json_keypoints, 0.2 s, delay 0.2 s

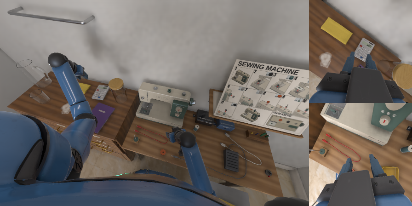R 408 -36 157, 44 26 -86, 51 -86 0, 54. L 588 598 358, 46 19 -87, 37 -93 0, 36. Base. Camera 102 15 886, 57 12 -81, 20 -98 0
{"right": {"points": [354.8, -67.2, 260.1, 389.0, -4.0, 157.1, 426.7, -67.3, 157.2]}, "left": {"points": [532.0, 575.5, 461.4, 598.2, 572.0, 357.5, 577.2, 624.2, 357.6]}, "base": [0.0, 0.0, 0.000]}

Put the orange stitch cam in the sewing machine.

{"right": {"points": [301.9, -67.4, 197.2, 309.6, 4.5, 94.6, 368.4, -39.8, 94.3]}, "left": {"points": [532.1, 575.3, 461.3, 598.3, 571.9, 357.4, 577.3, 624.1, 357.5]}, "base": [-0.1, 0.0, 0.000]}
